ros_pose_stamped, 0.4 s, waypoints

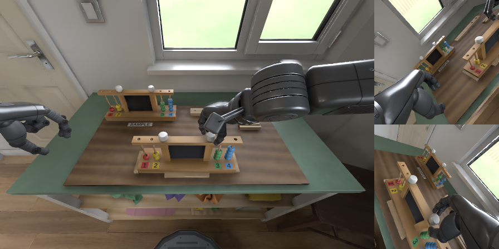R 410 -71 179, -1 -1 -100, 87 50 -1, 35, tips 15 22 125, 24 71 126, 6 72 126, -10 40 66, -21 39 59. L 355 329 225, 0 0 -100, -97 26 0, 37, tips 15 -20 124, 24 -72 125, 6 -73 125, -10 -40 66, -22 -39 59. Base. Head 0 37. Camera 157 1 490, 69 0 -72, 0 -100 0
right_pose: {position: {x: 0.4104, y: -0.0713, z: 0.1790}, orientation: {x: -0.500, y: -0.866, z: 0.005, w: 0.001}}
right_gripper: {position: 0.0350}
right_thumb: {thumb_x: 0.0151, thumb_y: 0.0217, thumb_z: 0.1246}
right_index: {index_x: 0.0241, index_y: 0.0713, index_z: 0.1256}
right_middle: {middle_x: 0.0062, middle_y: 0.0721, middle_z: 0.1255}
right_ring: {ring_x: -0.0098, ring_y: 0.0402, ring_z: 0.0659}
right_little: {little_x: -0.0213, little_y: 0.0391, little_z: 0.0594}
left_pose: {position: {x: 0.3555, y: 0.3288, z: 0.2245}, orientation: {x: 0.609, y: -0.793, z: -0.001, w: 0.001}}
left_gripper: {position: 0.0374}
left_thumb: {thumb_x: 0.0150, thumb_y: -0.0203, thumb_z: 0.1243}
left_index: {index_x: 0.0236, index_y: -0.0725, index_z: 0.1252}
left_middle: {middle_x: 0.0062, middle_y: -0.0729, middle_z: 0.1252}
left_ring: {ring_x: -0.0097, ring_y: -0.0401, ring_z: 0.0658}
left_little: {little_x: -0.0215, little_y: -0.0389, little_z: 0.0592}
base: {forward: 0.0000, left: 0.0000, turn_left: 0.000}
head: {pan: -0.001, tilt: 0.647}

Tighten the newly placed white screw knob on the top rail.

right_pose: {position: {x: 0.4118, y: -0.0713, z: 0.1789}, orientation: {x: -0.174, y: -0.985, z: 0.003, w: 0.001}}
right_gripper: {position: 0.0351}
right_thumb: {thumb_x: 0.0152, thumb_y: 0.0214, thumb_z: 0.1246}
right_index: {index_x: 0.0241, index_y: 0.0714, index_z: 0.1256}
right_ring: {ring_x: -0.0099, ring_y: 0.0400, ring_z: 0.0658}
right_little: {little_x: -0.0211, little_y: 0.0391, little_z: 0.0595}
left_pose: {position: {x: 0.3554, y: 0.3292, z: 0.2245}, orientation: {x: 0.609, y: -0.793, z: -0.002, w: 0.001}}
left_gripper: {position: 0.0377}
left_thumb: {thumb_x: 0.0148, thumb_y: -0.0197, thumb_z: 0.1238}
left_index: {index_x: 0.0237, index_y: -0.0717, index_z: 0.1252}
left_middle: {middle_x: 0.0062, middle_y: -0.0738, middle_z: 0.1251}
left_ring: {ring_x: -0.0098, ring_y: -0.0401, ring_z: 0.0659}
left_little: {little_x: -0.0216, little_y: -0.0395, little_z: 0.0592}
base: {forward: 0.0001, left: -0.0001, turn_left: 0.000}
